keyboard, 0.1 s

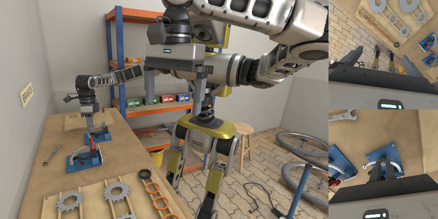R -324 365 734, 0 100 0, -26 0 97, 16. L 20 116 367, 0 100 0, -81 0 59, 110. Base. Camera 1283, 1 34 94, 100 -4 0

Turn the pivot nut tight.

R> q12
